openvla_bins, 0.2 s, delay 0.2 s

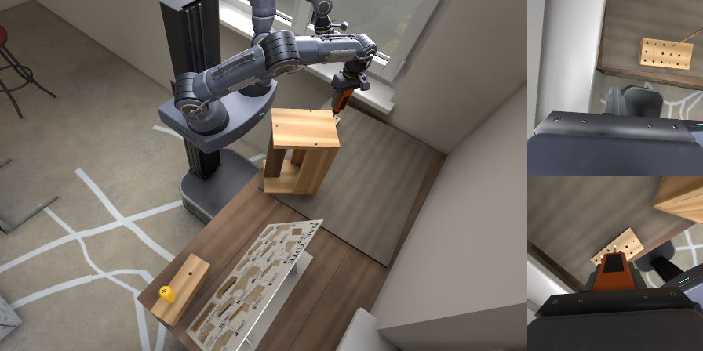R 293 -286 1101, -10 53 84, -92 28 -28, 42. L 263 -495 1239, 20 67 71, -54 68 -49, 0. Base. Camera 970, 9 -53 -84

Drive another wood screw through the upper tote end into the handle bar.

128 131 134 128 128 128 74 128 128 128 128 128 128 0 128 128 128
